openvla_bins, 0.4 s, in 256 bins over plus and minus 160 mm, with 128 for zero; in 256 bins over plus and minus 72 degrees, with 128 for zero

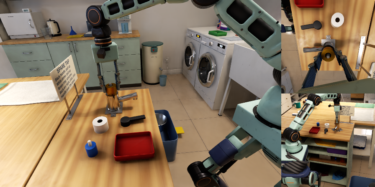R -133 -33 673, 5 87 50, -94 21 -27, 48. Base. Camera 1206, -4 -86 -50

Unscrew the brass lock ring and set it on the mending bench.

128 128 128 123 57 87 73 128 128 128
